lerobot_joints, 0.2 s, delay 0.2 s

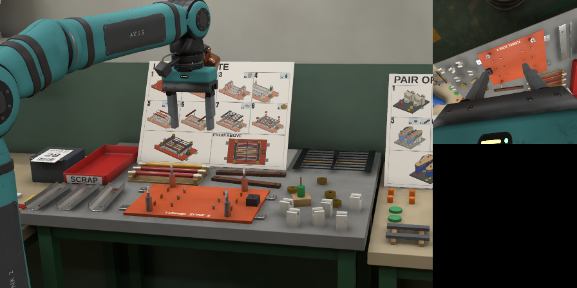R joints 0 -7 96 -1 91 -12, 587 -7 215, 0 -1 -100, -20 98 -1, 73. Camera -598 -880 598, 79 54 -28, 55 -83 -4
{"j1.pos": 0.5, "j2.pos": -6.6, "j3.pos": 95.5, "j4.pos": -0.6, "j5.pos": 90.9, "j6.pos": -11.9, "grip.pos": 66}

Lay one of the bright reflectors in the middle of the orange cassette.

{"j1.pos": -13.4, "j2.pos": -6.6, "j3.pos": 101.8, "j4.pos": -0.2, "j5.pos": 84.6, "j6.pos": -3.5, "grip.pos": 56}
